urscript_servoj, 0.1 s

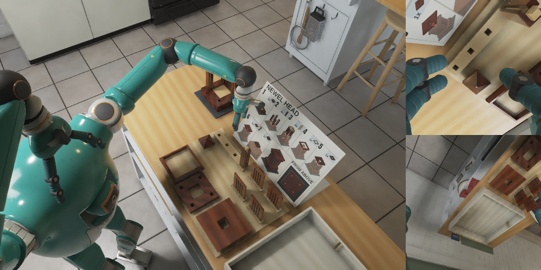R joints 162 53 -61 96 -40 115 -172, 209 -54 566, 26 0 -96, 0 100 0, 126, tips 0 -75 146, 12 74 147, -12 74 147. L joints 91 98 -71 90 -77 92 -76, 454 486 211, -1 1 -100, -1 -100 -1, 53, tips 0 36 145, 12 -34 147, -12 -35 147. Torso joints 451. Base. Camera 599 -312 1194, -21 56 -80, 94 34 0
servoj([2.8270, 0.9309, -1.0685, 1.6762, -0.6944, 2.0104, -3.0102]) # right
rq_move(0) # right
set_thumb([0.000, -0.075, 0.146]) # right
set_index([0.012, 0.074, 0.147]) # right
set_middle([-0.012, 0.074, 0.147]) # right
servoj([1.5850, 1.7027, -1.2353, 1.5741, -1.3354, 1.5970, -1.3245]) # left
rq_move(147) # left
set_thumb([0.000, 0.036, 0.145]) # left
set_index([0.012, -0.034, 0.147]) # left
set_middle([-0.012, -0.035, 0.147]) # left
set_torso([0.451])
set_base([0.000, 0.000, 0.0000])

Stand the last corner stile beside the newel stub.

servoj([1.5940, 1.5982, -1.2075, 1.5477, -1.3654, 1.6098, -1.5627]) # left
rq_move(145) # left
set_index([0.012, -0.035, 0.147]) # left
set_base([0.000, 0.000, -0.0001])
